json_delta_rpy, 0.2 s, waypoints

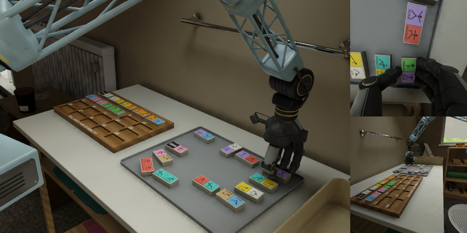R 718 -425 792, 3 -1 -100, 98 -22 3, 31, tips 0 -28 175, 30 26 178, 0 26 178, -30 26 178. Camera -145 -607 1365, 76 47 -44, 53 -85 1

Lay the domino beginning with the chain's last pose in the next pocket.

{"arm": {"position": {"x": 0.1, "y": -0.1, "z": 11.8}, "grip": 0.10, "thumb": {"thumb_x": 0.0, "thumb_y": 17.7, "thumb_z": -6.0}, "index": {"index_x": 0.0, "index_y": -11.0, "index_z": -3.0}, "middle": {"middle_x": 0.0, "middle_y": -9.9, "middle_z": -2.2}, "ring": {"ring_x": 0.0, "ring_y": -10.0, "ring_z": -3.0}}}
